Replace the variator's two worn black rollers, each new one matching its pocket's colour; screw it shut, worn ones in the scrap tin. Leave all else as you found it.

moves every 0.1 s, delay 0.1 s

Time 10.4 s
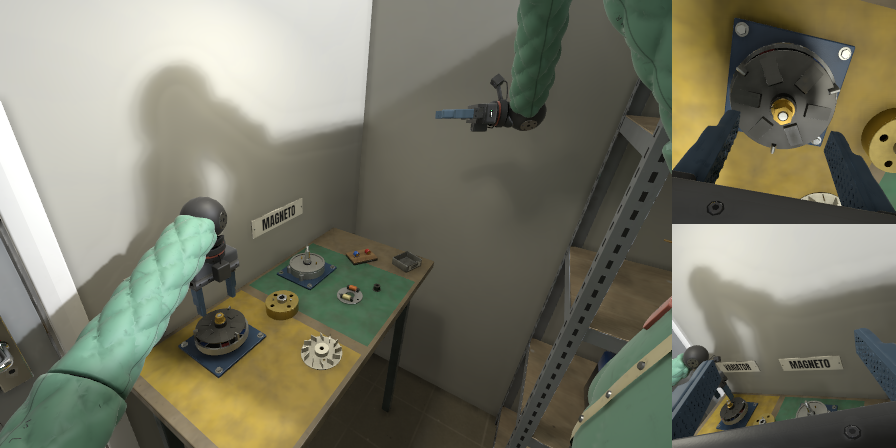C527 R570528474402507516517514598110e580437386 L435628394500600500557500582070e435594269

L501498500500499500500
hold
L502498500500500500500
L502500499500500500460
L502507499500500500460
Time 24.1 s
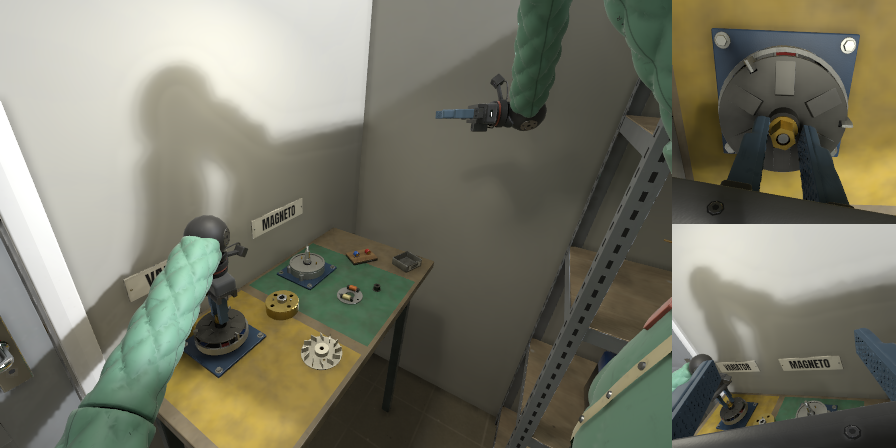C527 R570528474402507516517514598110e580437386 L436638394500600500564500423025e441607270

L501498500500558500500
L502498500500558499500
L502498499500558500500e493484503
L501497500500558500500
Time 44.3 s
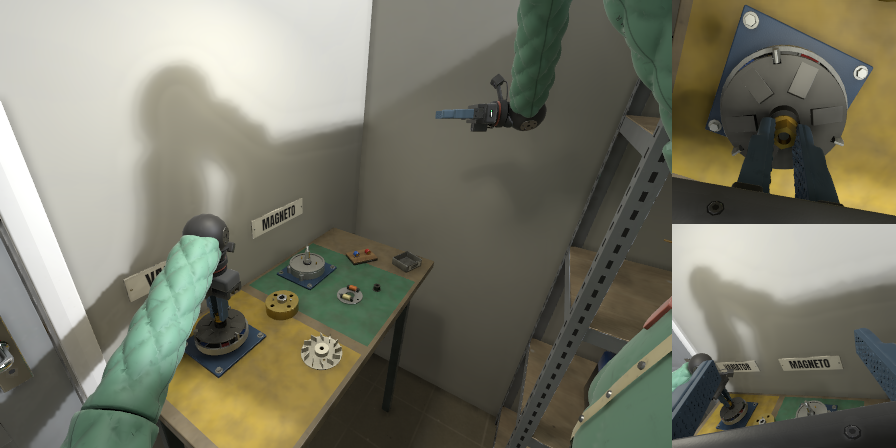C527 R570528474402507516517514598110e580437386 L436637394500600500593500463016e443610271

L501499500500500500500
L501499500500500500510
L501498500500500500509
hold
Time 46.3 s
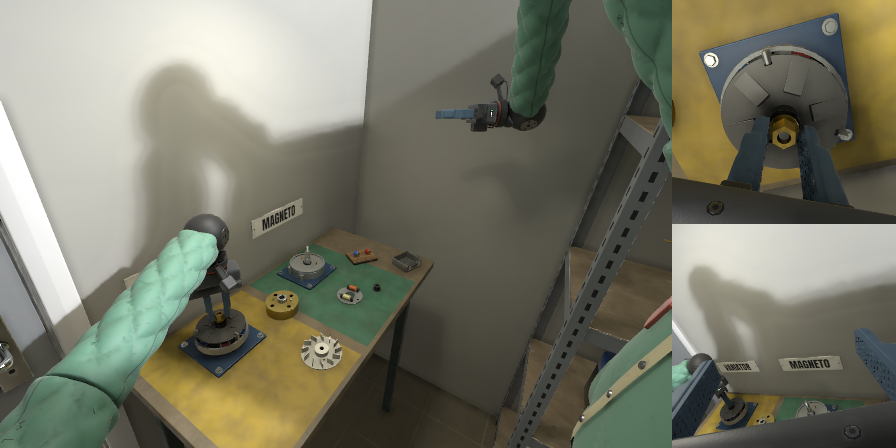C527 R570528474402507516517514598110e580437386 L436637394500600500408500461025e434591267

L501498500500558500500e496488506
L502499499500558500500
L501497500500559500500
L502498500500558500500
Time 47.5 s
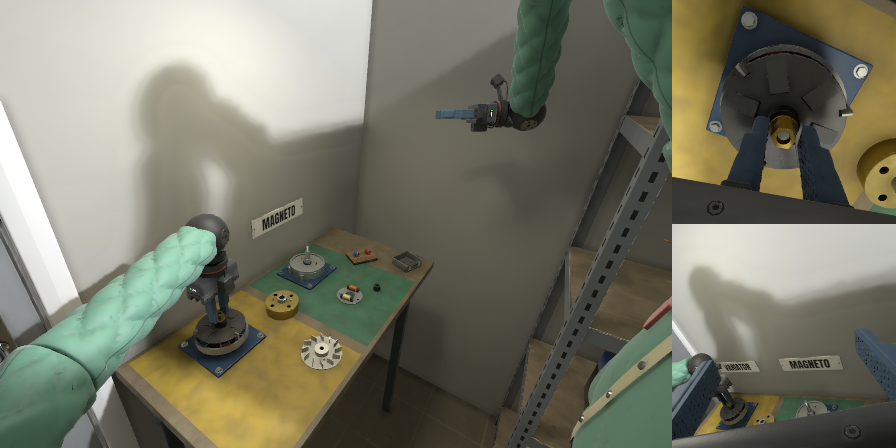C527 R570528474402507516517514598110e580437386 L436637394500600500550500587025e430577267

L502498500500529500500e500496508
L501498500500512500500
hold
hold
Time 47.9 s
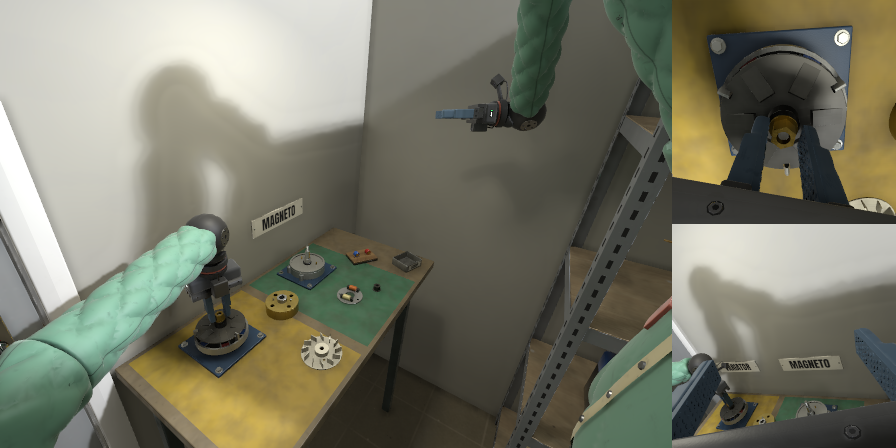C527 R570528474402507516517514598110e580437386 L436637394500600500577500563025e429575267

L501499500500499500475
hold
L502498500
hold
L502498500500498500500
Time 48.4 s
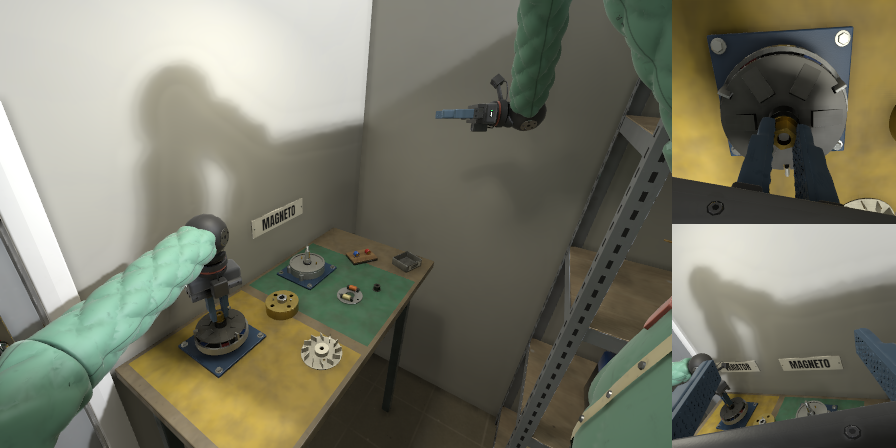C527 R570528474402507516517514598110e580437386 L436637394500600500577500564016e429575267

L502498499500484500500
L502498499500466500500
L502498499500452500500
L502498500500446500500e503509506
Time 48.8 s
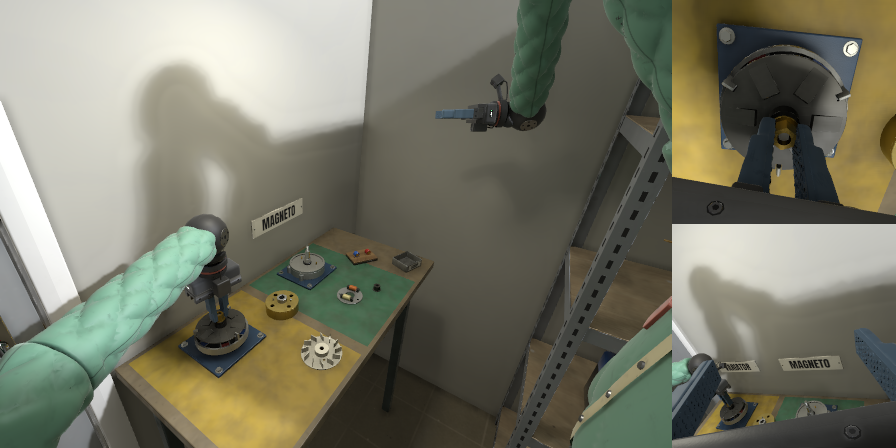C527 R570528474402507516517514598110e580437386 L436637394500600500560500580016e429577267

L502498500500443500500
L502498500500442500500
L502498500500442500500
L502498500500441500500e504511507
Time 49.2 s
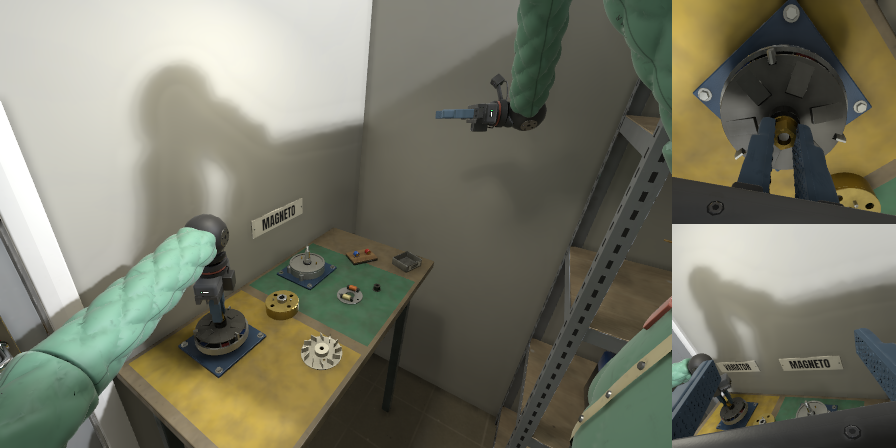C527 R570528474402507516517514598110e580437386 L436637394500600500485500599016e430580267

L502498500500443500500
L502498500499443500500
L502498500500441500500
L502498500500442500500e505512507
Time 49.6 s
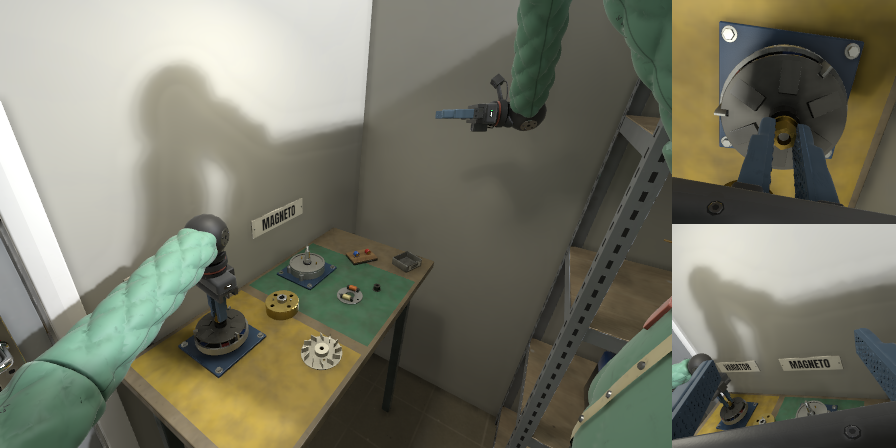C527 R570528474402507516517514598110e580437386 L436637394500600500416500555016e431584267

L502498500500442500500
L502498500500442500500
L502498500500442500500
L501498500500441500500e506514507
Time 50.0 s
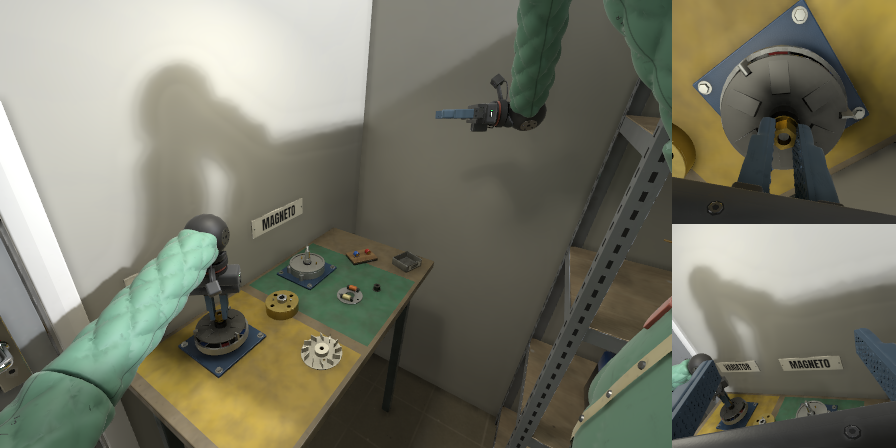C527 R570528474402507516517514598110e580437386 L436637394500600500403500476016e433589267

L501498500500441500500
L501498500500442500500
L501498500500442500500e507515508
L501498500500442500500
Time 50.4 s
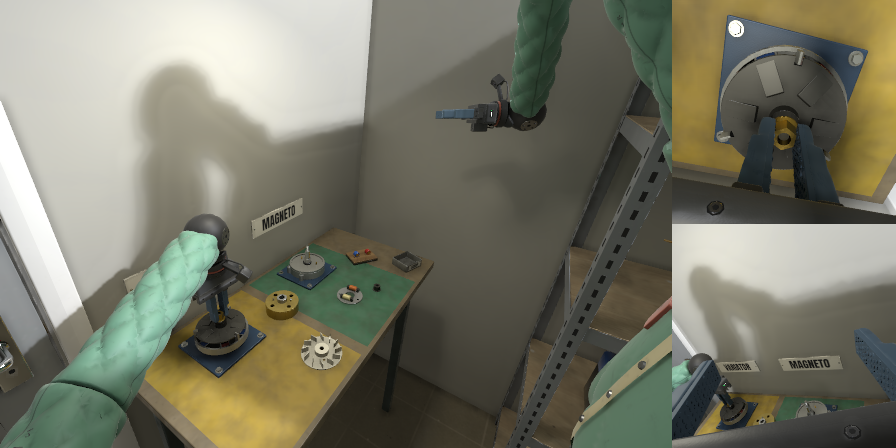C527 R571528474402507516517514598110e580437386 L436637394500600500463500407016e436596268

L501498500500442500500
L501498500500442500500e509517508
L501498500500442500500
L501498500500444500500
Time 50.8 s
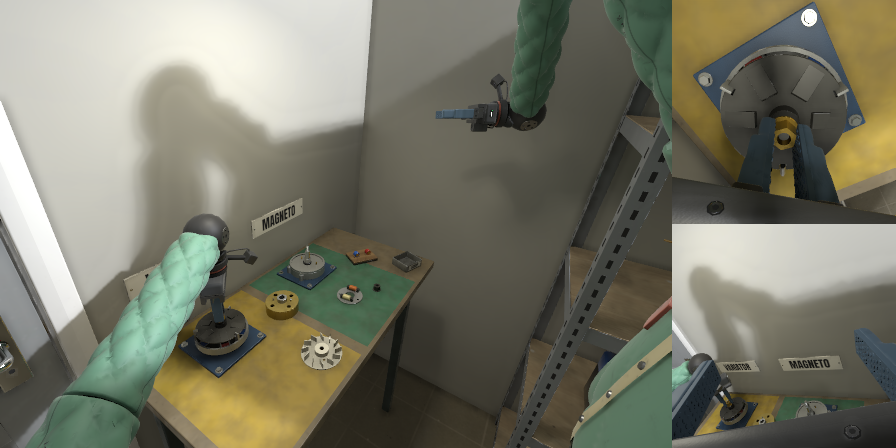C527 R570528474402507516517514598110e580437386 L436637394500600500535500406016e438601269

L501498500500447500500e509516509
L501498500500452500500
L501498500500471500500
L501498500500487500500
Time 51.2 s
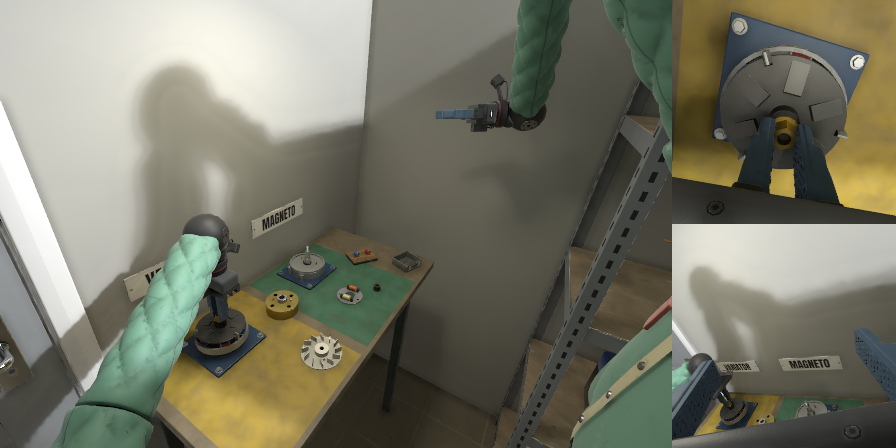C527 R571528474402507516517514598110e580437386 L436637394500600500589500455016e442608270

hold
hold
L501498499500500500510
L501498499500500500509
hold
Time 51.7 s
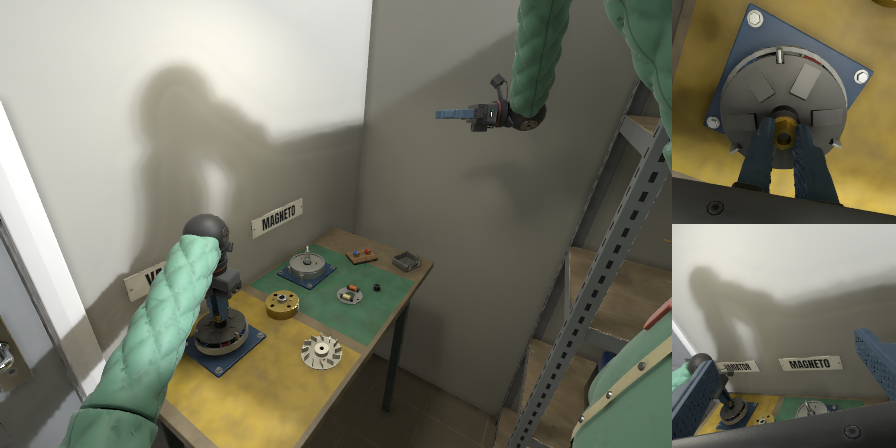C527 R570528474402507516517514598110e580437386 L436637394500600500594500466016e442609270

hold
L502498500500503500500
L502498500500517500500
L502498500500533500500
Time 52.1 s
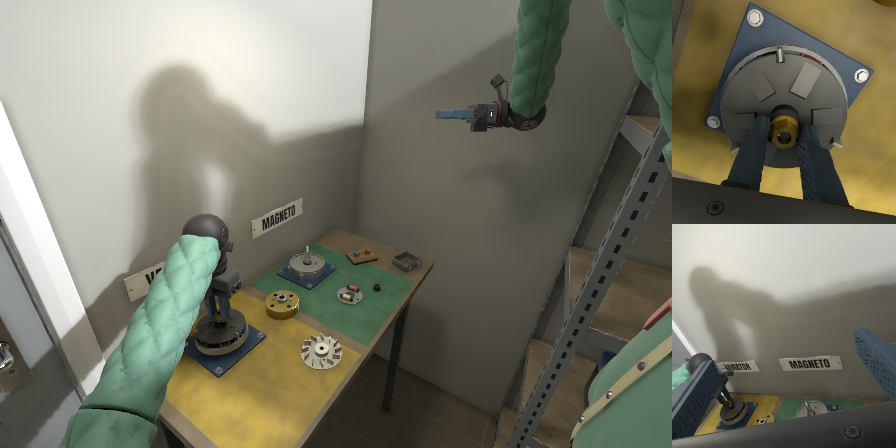C527 R570528474402507516517514598110e580437386 L436637394500600500593500464025e442609270

L501498500500546500500e492484502
L501498500500553500500
L501498500500552500500
L502499500500546500500
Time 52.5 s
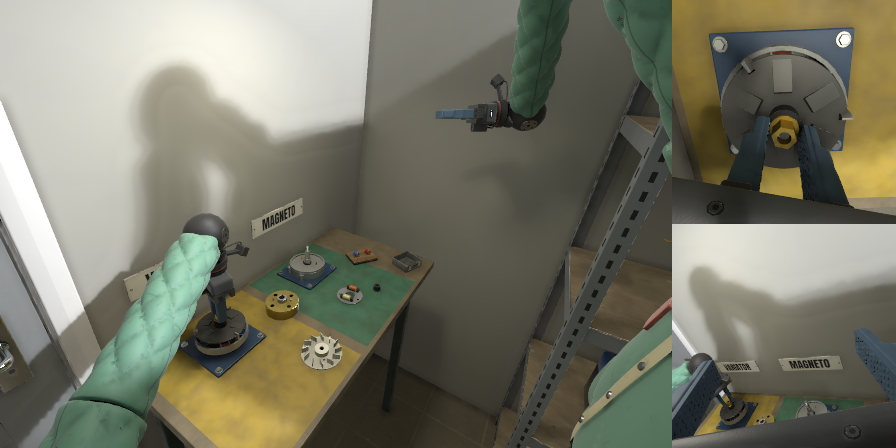C527 R570528474402507516517514598110e580437386 L436637394500600500550500413025e438602269

L502498500500530500500
hold
hold
hold
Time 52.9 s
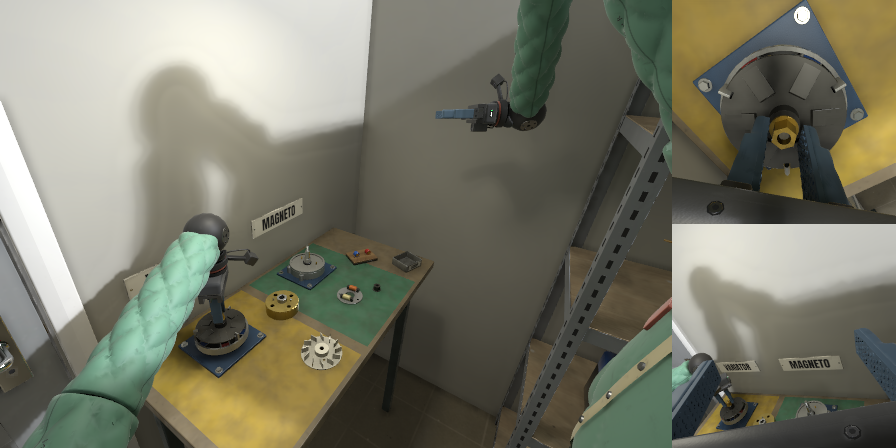C527 R570528474402507516517514598110e580437386 L436637394500600500517500401025e438600269

hold
L501499500500500500475
hold
hold
hold
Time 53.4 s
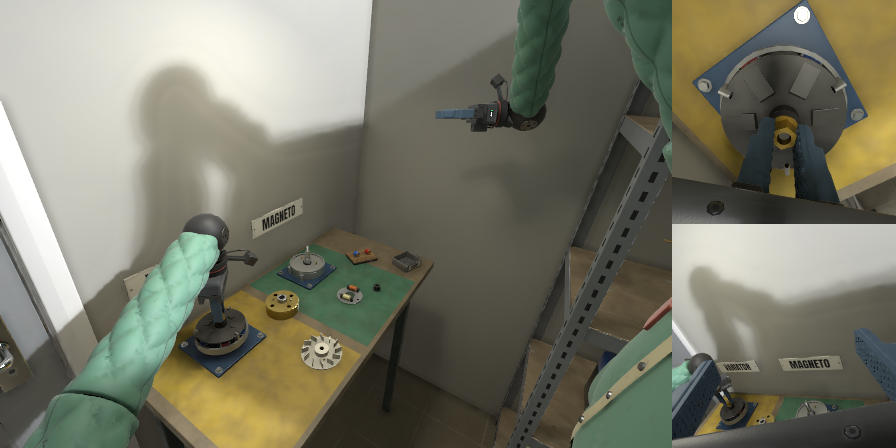C527 R570528474402507516517514598110e580437386 L436637394500600500517500401016e438600269

L502498500500498500500e500498504
L502497500500484500500
L502496500500468500500
L502496500500459500500
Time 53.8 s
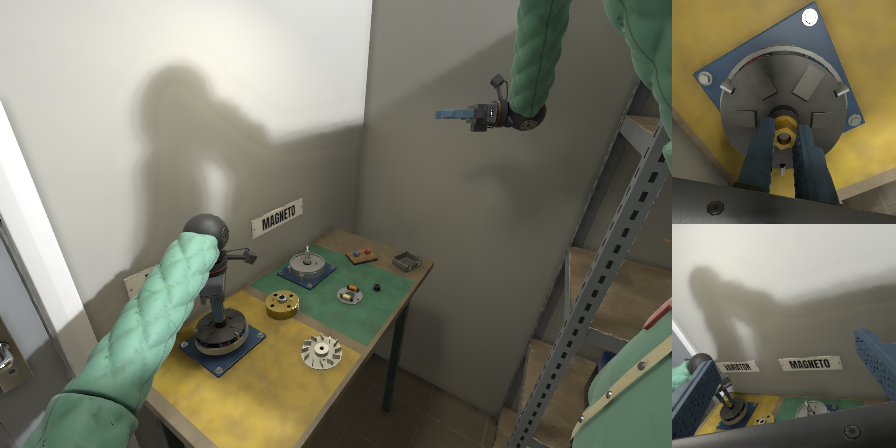C527 R570528474402507516517514598110e580437386 L436637394500600500531500405016e438600269

L502495500500457501500
L501496499500471501500
hold
L501498500500498500500
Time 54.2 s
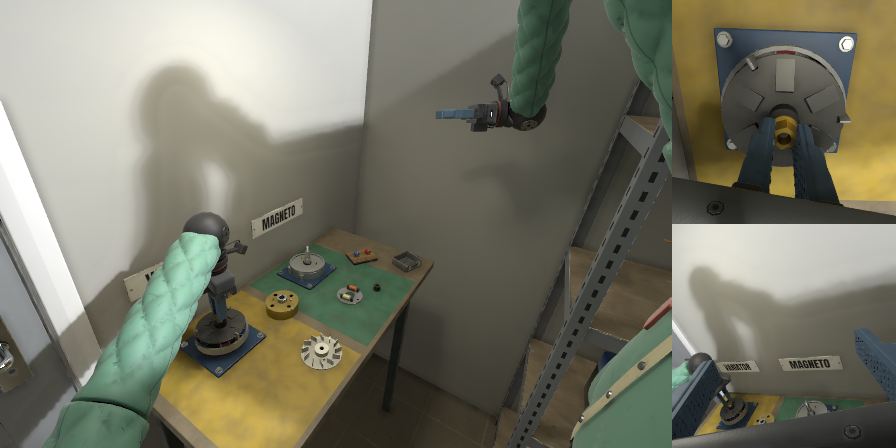C527 R571528474402507516517514598110e580437386 L436636394500600500572500430016e440605270

hold
hold
L501491500
L502482499500501500500e497492506
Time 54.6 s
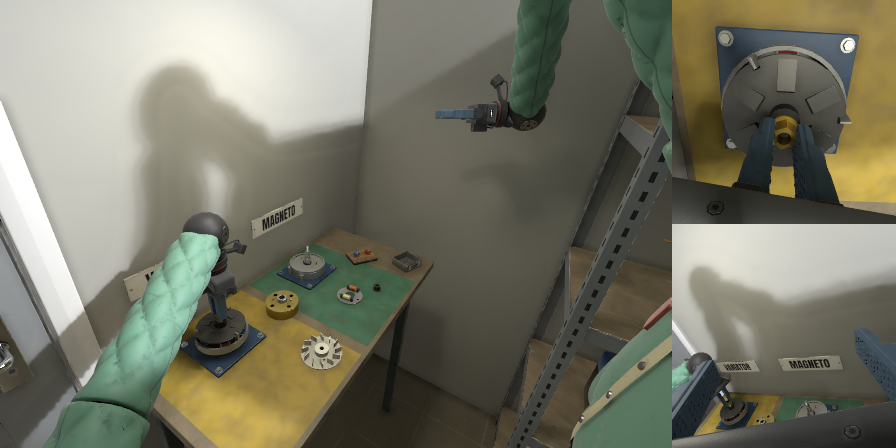C527 R570528474402507516517514598110e580437386 L436636394500600500572500431016e440605270

L501476497500504500500e494487504
L500476494500507500500e490479498
L499484489500514500500e488476492
L499494485500522500500e491482487
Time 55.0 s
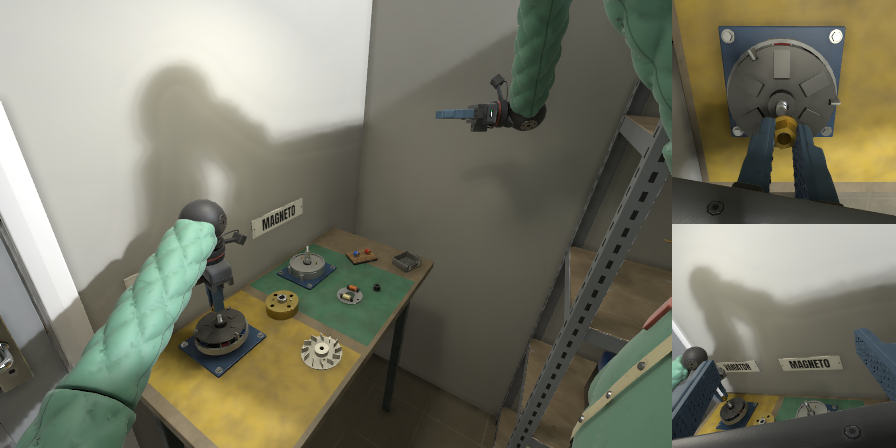C527 R570528474402507516517514598110e580437386 L435627392500600500567500426016e437600269

L498503481500531500500e495492484
L497507480500536499500e496494483
L497510478500540499500
L498511479500540500500
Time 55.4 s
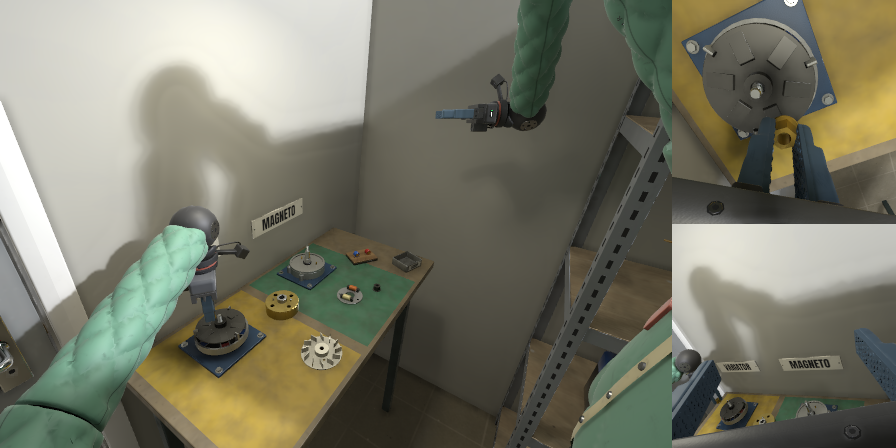C527 R570528474402507516517514598110e580437386 L434629384500600500527500404016e434593260

L498511480500541500500
L499512480500542500500
L499512480500542500500e498494483
L498512480500540500500e498493484
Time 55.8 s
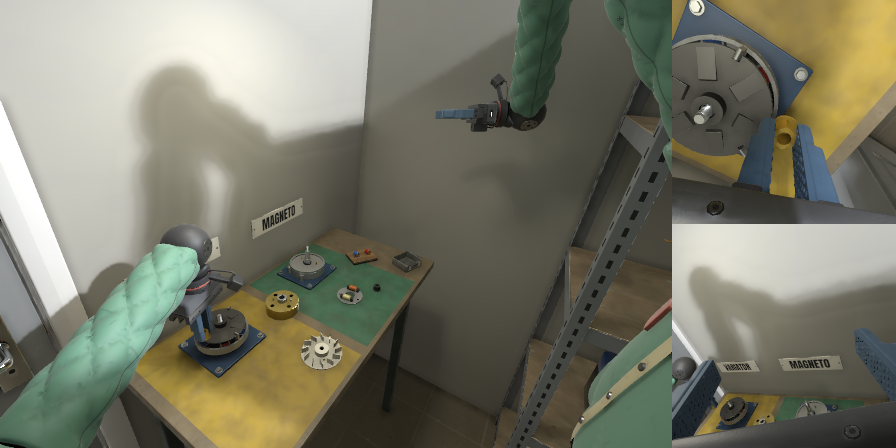C527 R570528474402507516517514598110e580437386 L433635376500600500468500405016e433591251

L497512480500541500500e499494485
L498513481500541500500e499495486
L498513481500541500500e500497487
L498514482500540500500e500498488
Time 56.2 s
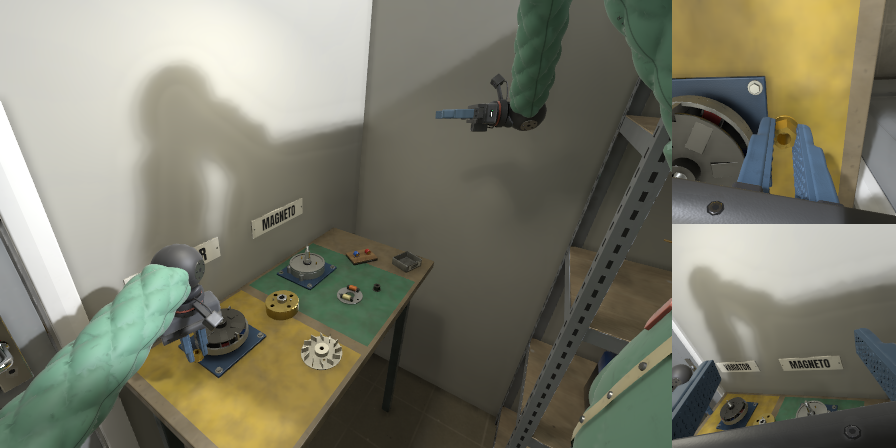C527 R570528474402507516517514598110e580437387 L432641368500600500420500439016e432588242

L499514484500537500500e503505490
L500513488500534500500e503507493
L500514490500529500500
L499513492500522501500
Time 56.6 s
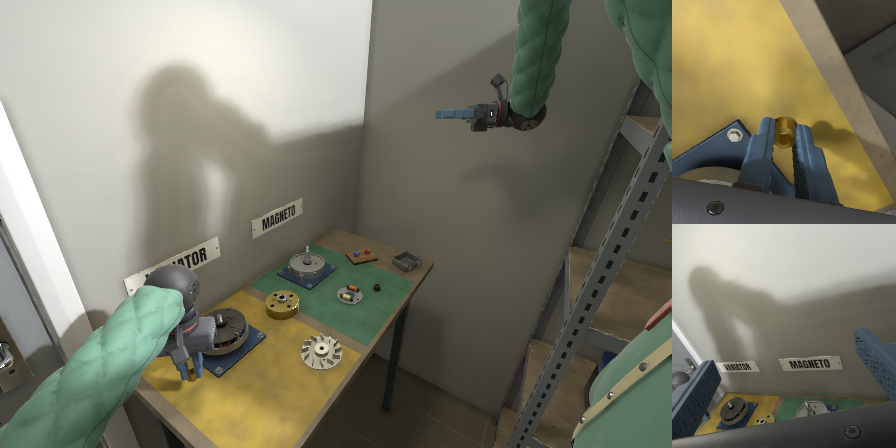C527 R570528474402507516517514598110e580437387 L431648361501600500401501487016e433588236

L500514494500515501500
L501514497500508500500
L501512499
L502508500
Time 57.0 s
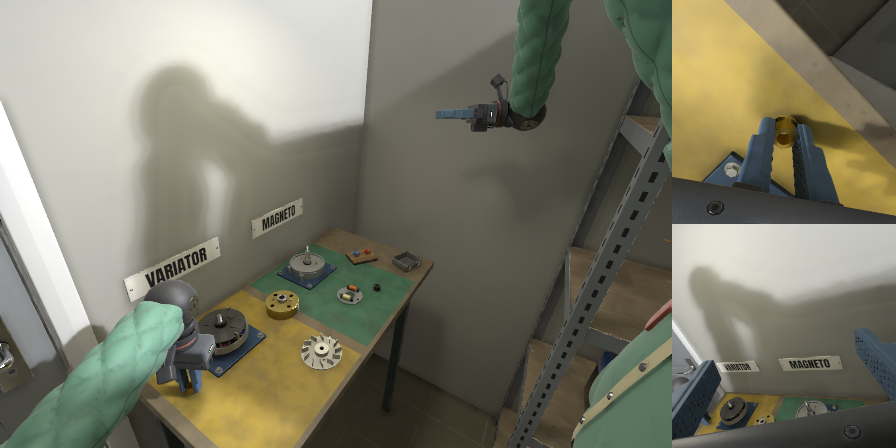C527 R570528474402507516517514598110e580437387 L430655359501600500400501506016e434589233

L502503500
hold
hold
L501499500500500500526
hold
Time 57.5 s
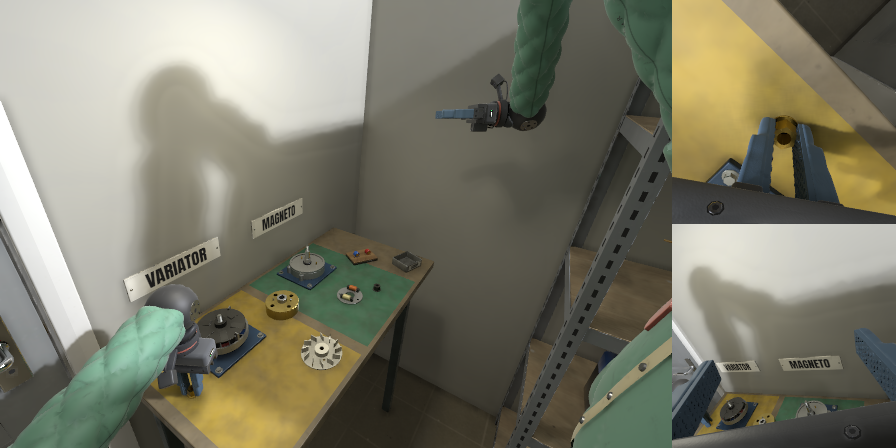C527 R570528474402507516517514598110e580437387 L430656359500600500400500506016e434590233

hold
hold
L501497500
L501490500
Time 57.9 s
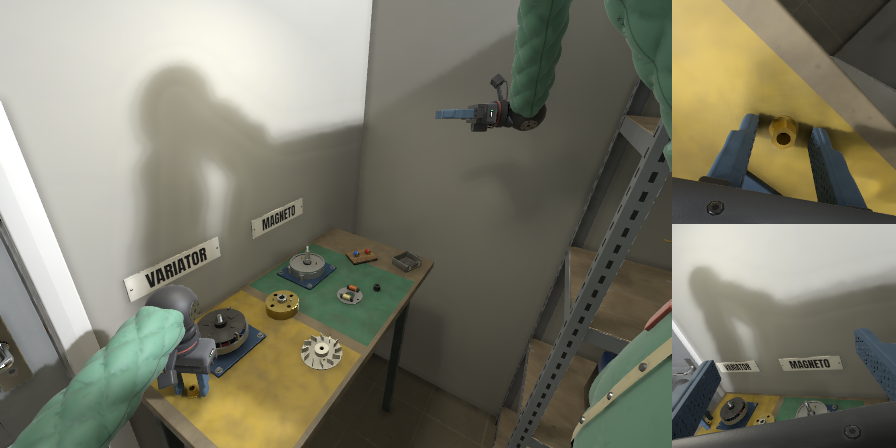C527 R570528474402507516517514598110e580437387 L430656359501600500400501506042e434590233

L501483500500502501500
L502476503501508502500
L503473507501516503500
L503473513502526505500
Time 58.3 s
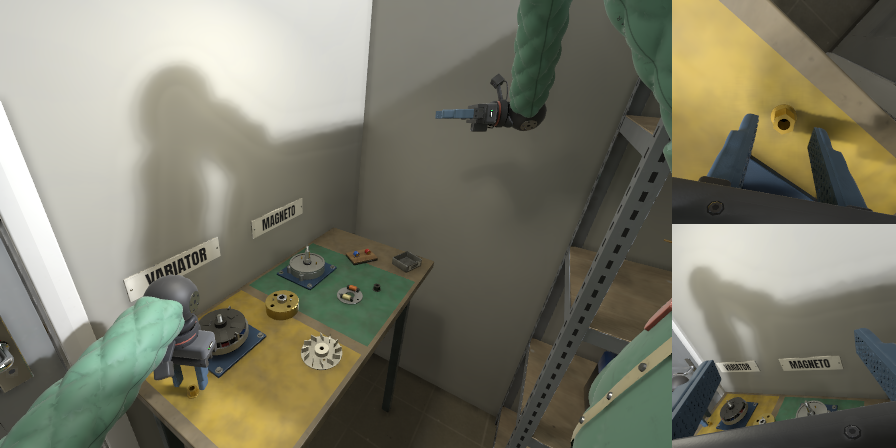C527 R570528474402507516517514598110e580437387 L430649360499600501401499514042e434588233

L503478516502533506500
L504481519501537507500e495490518
L504483521500538508500
L504483523499538509500
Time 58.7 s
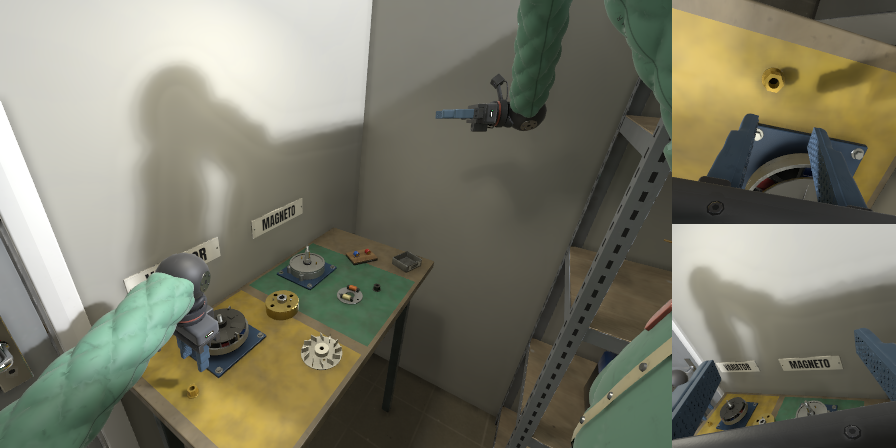C527 R570528474402507516517514598110e580437387 L431640368490599505423489563042e431582239

L505484523498539510500
L505485524498539510500
L505486524497539511500
L505487524496538511500
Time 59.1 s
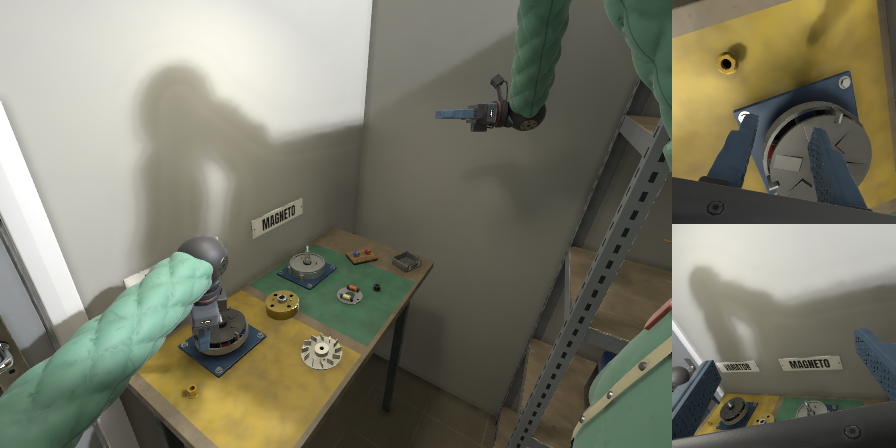C527 R570528474402507516517514598110e580437387 L432635377481598510464484592042e430580245

L505487524495537512500e497489527
L504489524494536511500e497488525
L505491523494533511500e498490524
L505495520495528510500e499492522
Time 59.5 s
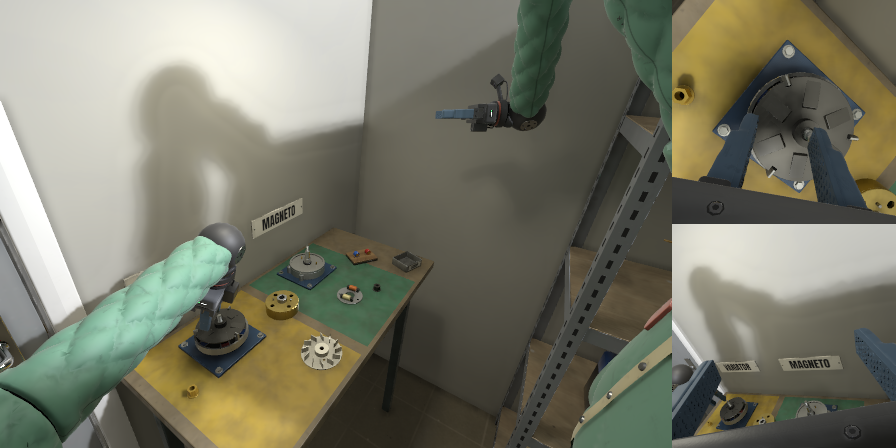C527 R570528474402507516517514598110e580437386 L434631387472595514518490598042e428575254

L504500517496522508500e500496519
L503508512497515505500
L503515507498509503500
L502517503
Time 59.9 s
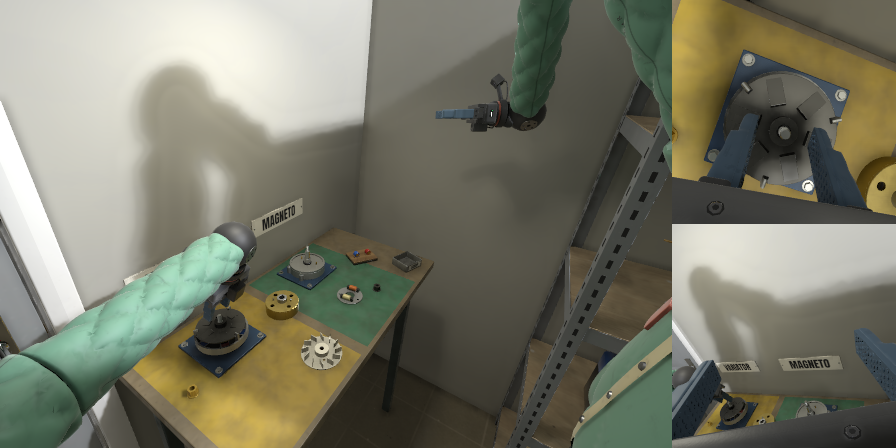C527 R570528474402507516517514598110e580437386 L434633394467593517545499589042e428572260

L502516501500501501500
L502513500
L502508500
L501503500
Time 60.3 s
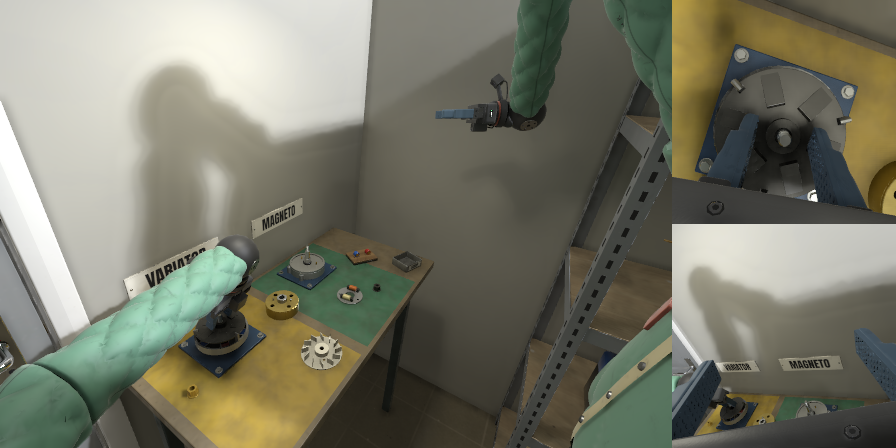C527 R570528474402507516517514598110e580437386 L435640394467593518547500588042e428575261

hold
hold
hold
L501498500500500500460
L501498500500500500460
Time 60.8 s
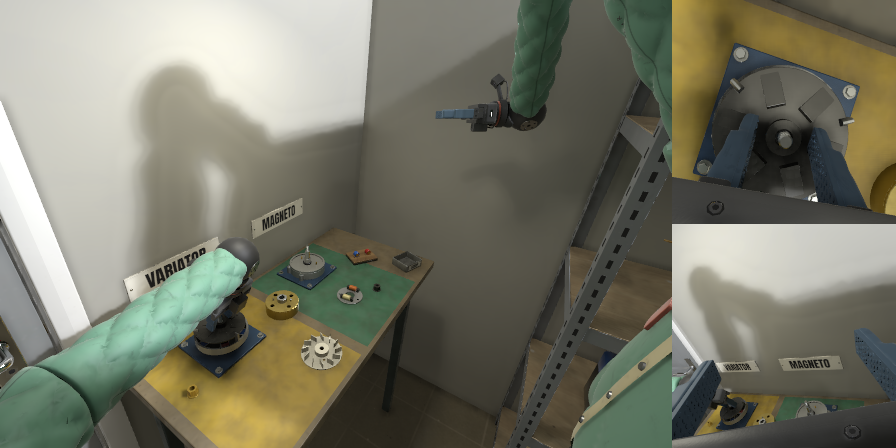C527 R570528474402507516517514598110e580437386 L435641394467593518547500588042e429576261

L502498500500500500464
hold
L502494500
L501487500
L501477500
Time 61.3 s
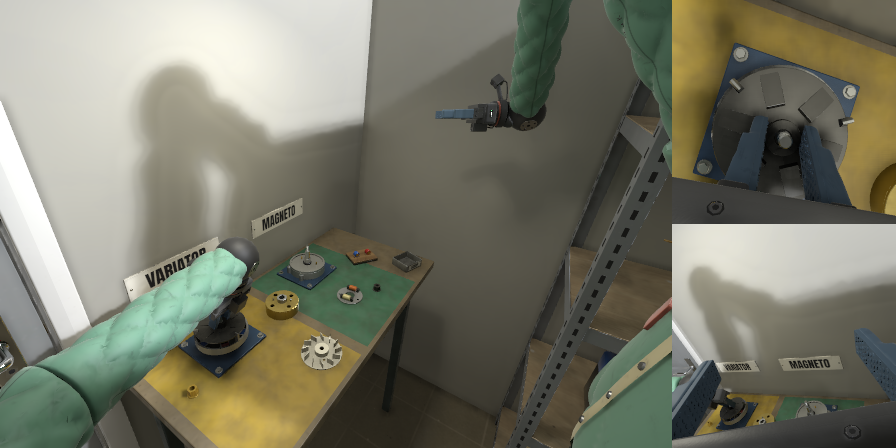C527 R570528474402507516517514598110e580437386 L435640394467593518547500588027e429576261

L502468499
L504466498
L508469496
L515481491
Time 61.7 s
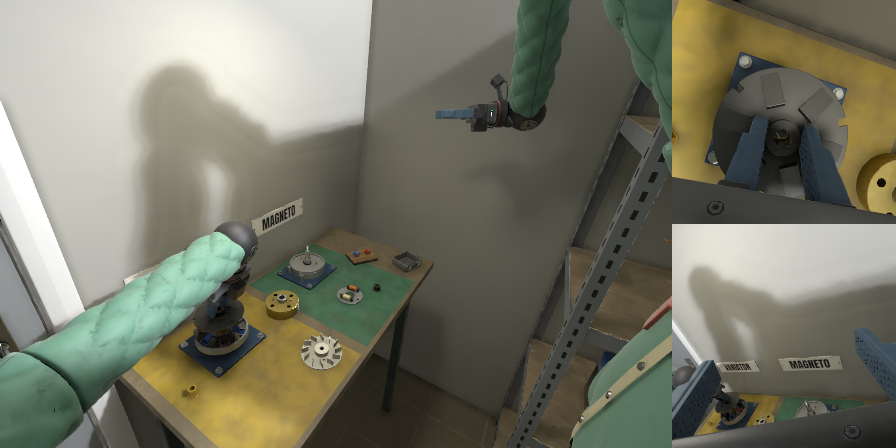C527 R570528474402507516517514598110e580437386 L435630394467593518547500588028e428571260

L523491484500501500500
L532501477500502500500
L540509472500502500500
L546518469500502500500e502511488
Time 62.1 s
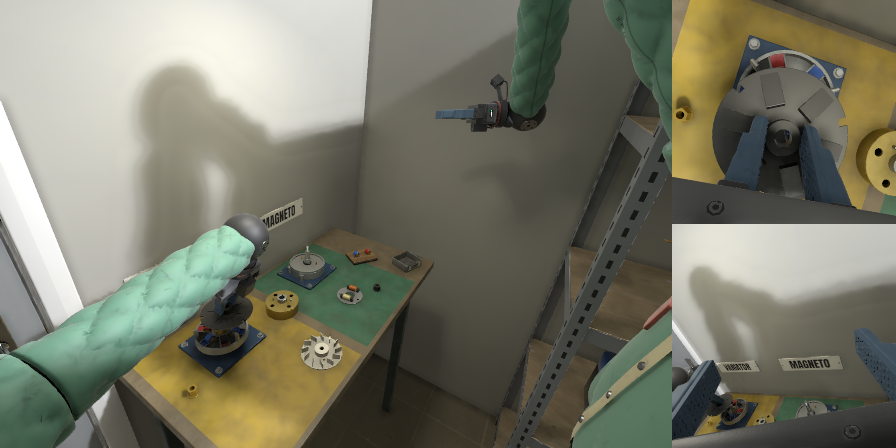C527 R570528474402507516517514598110e580437386 L443626388467593518548500588028e427570256

L546524469500502500500e503513490
L541530473499502500500
L532535479499502500500
L520533488500502500500
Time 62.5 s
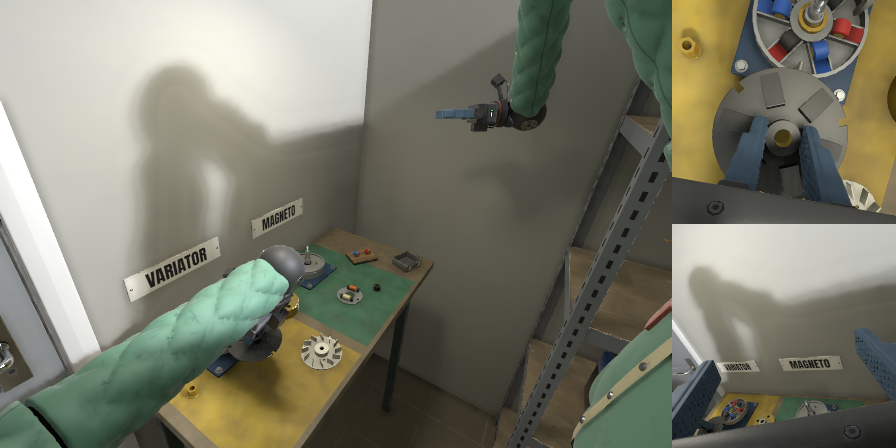C527 R571528474402507516517514598110e580437386 L461636376468593519551500586028e428575251

L511532493
L504525498
L502519499
L502512500
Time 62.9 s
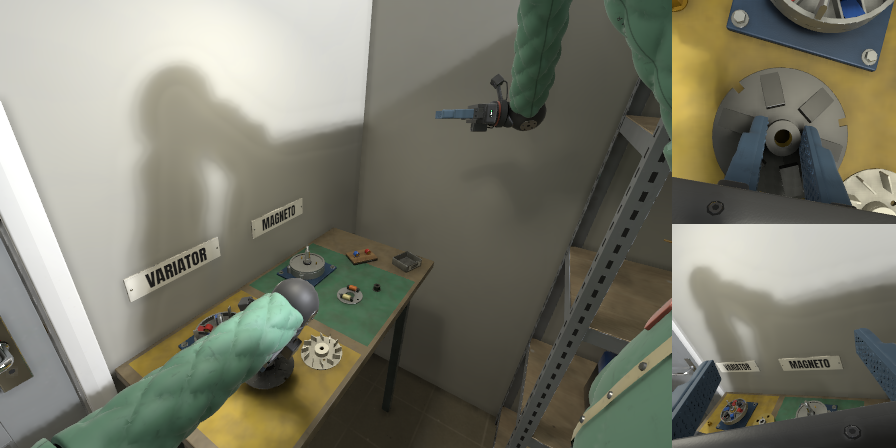C527 R570528474402507516517514598110e580437386 L466650372468593520552500585028e430582249

L502508500
L501504500
hold
hold
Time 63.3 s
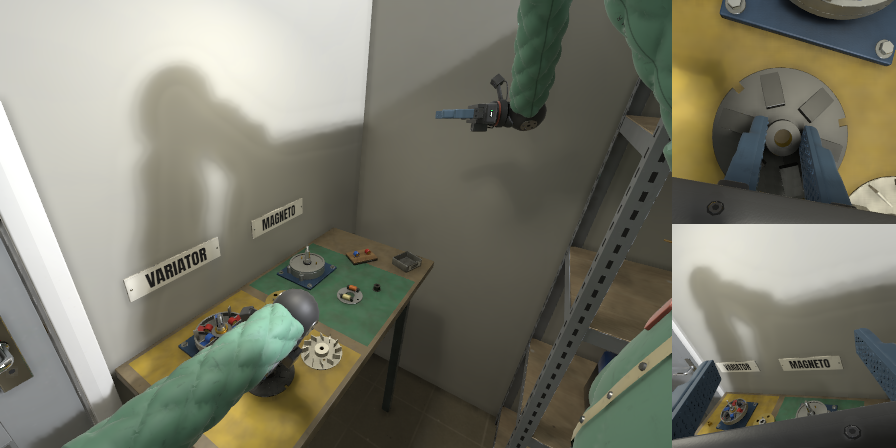C527 R570528474402507516517514598110e580437386 L466655372468593520552500585028e431584249

hold
L501499500500500500513
hold
hold
hold
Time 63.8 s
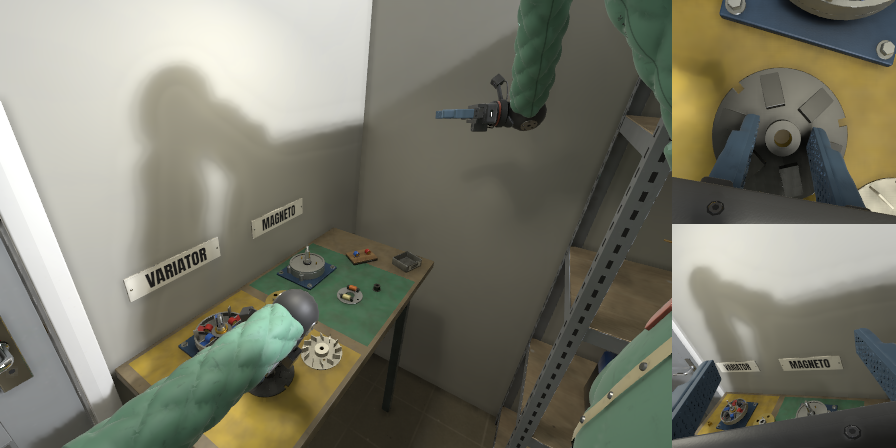C527 R570528474402507516517514598110e580437386 L466655373468593520552500585041e431584249

L502495500
L502487500
L498478501500503500500
L493470505500507500500
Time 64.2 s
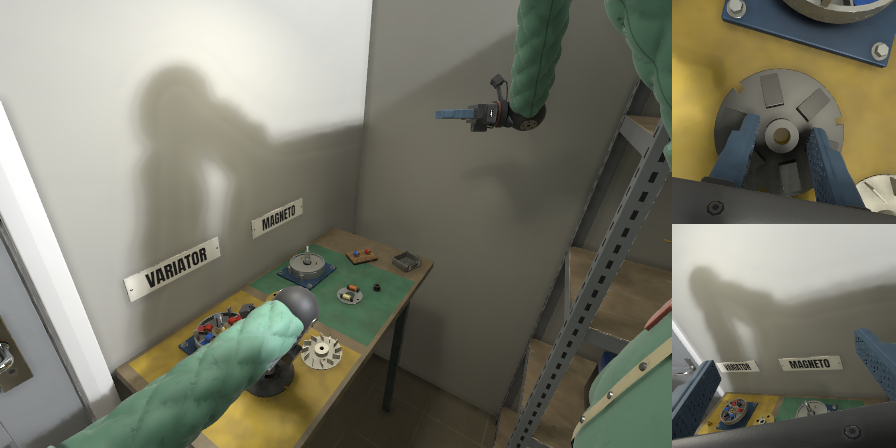C527 R570528474402507516517514598110e580437386 L466650373468593520553500584041e430582249

L484465510500514500500
L473463516500521500500
L465467519501523500500
L463472521501523501500e495478493
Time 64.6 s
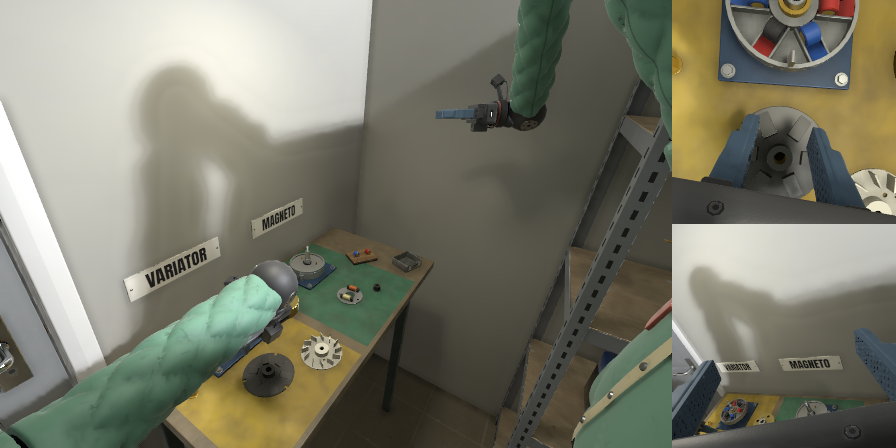C527 R570528474402507516517514598110e580437386 L458638377474593527571500571041e428575246

L464481520502521502500e497484498
L470491517502518502500e499493501
L475499514502513501500e500499504
L484505509501507501500
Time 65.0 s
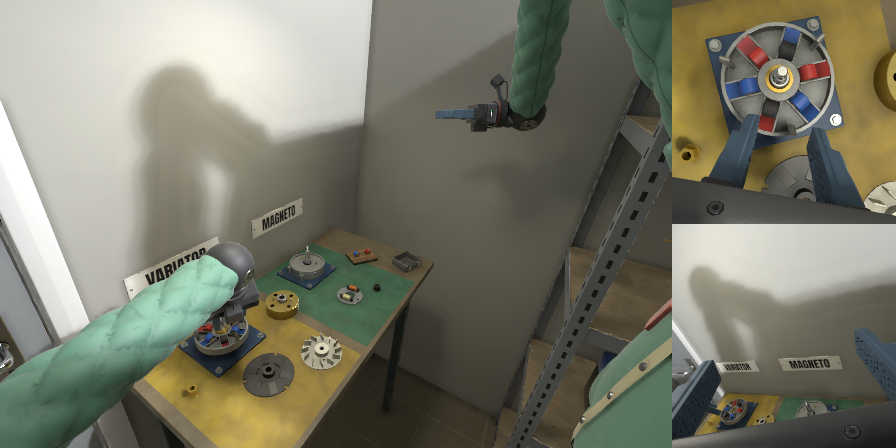C527 R570528474402507516517514598110e580437387 L443632385481592535588500548041e427568243

L491506505
L497502502500501500500
hold
hold
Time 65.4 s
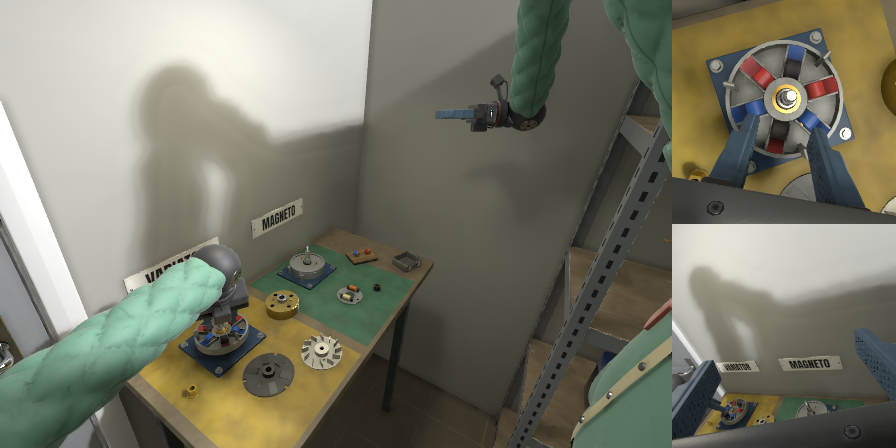C527 R570528474402507516517514598110e580437387 L439634387483592536590500544041e427568244

hold
hold
hold
L502499500
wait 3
L502504500500500501482
L502510500
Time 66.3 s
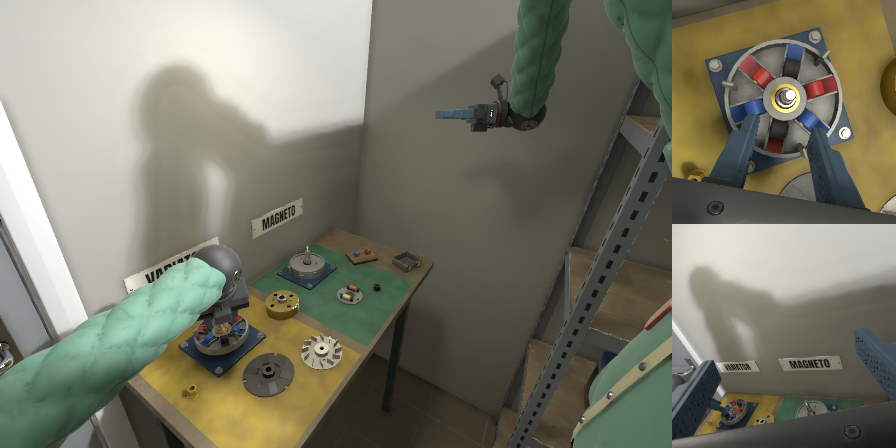C527 R570528474402507516517514598110e580437387 L439635387482591536590500544041e427568244

L502516500
L501517500
L501516499
L501513499
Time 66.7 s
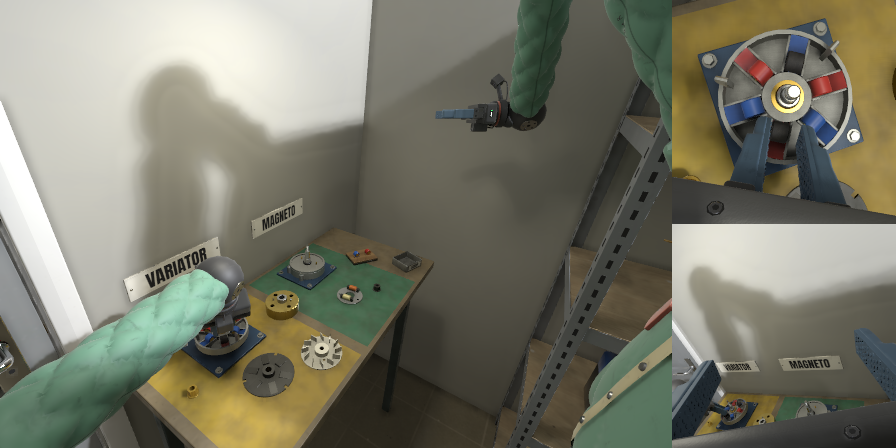C527 R570528474402507516517514598110e580437387 L439642387482591536590500544023e428571244

L501509500
L502505500
L502502500
hold
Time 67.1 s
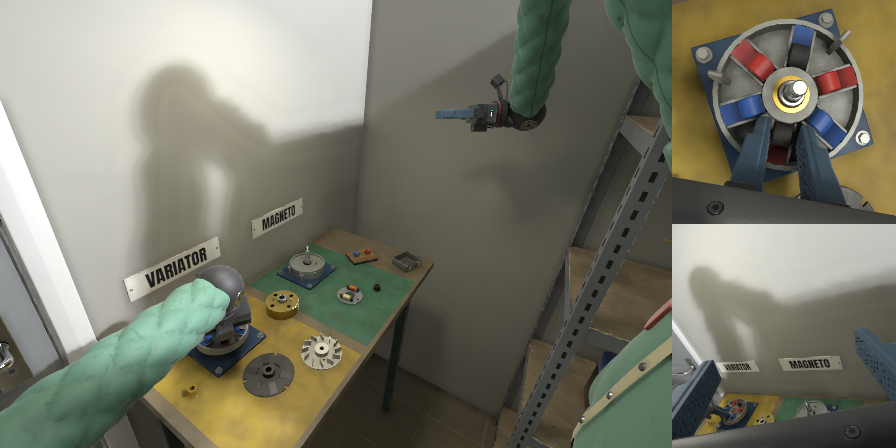C527 R570528474402507516517514598110e580437387 L439646387482591536590500544023e428573244

hold
hold
L501498500500500500478
hold
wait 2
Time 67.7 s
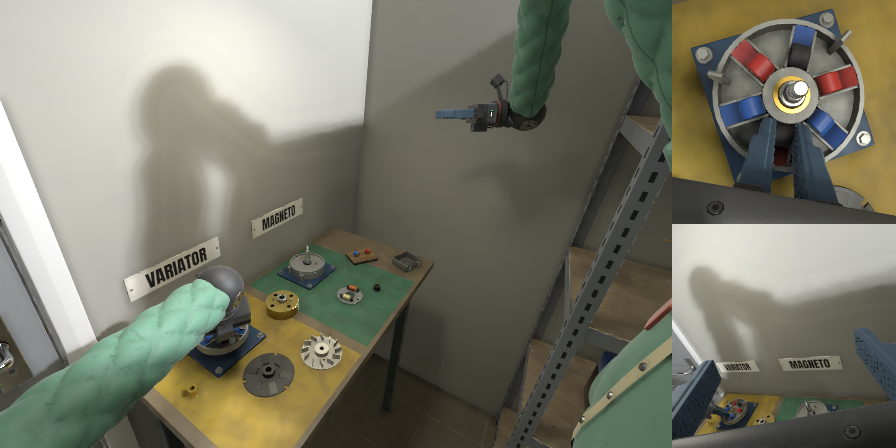C527 R570528474402507516517514598110e580437387 L439646387482591536590500544015e428573244

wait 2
L502494500
L502487500
L503478501
L506469503
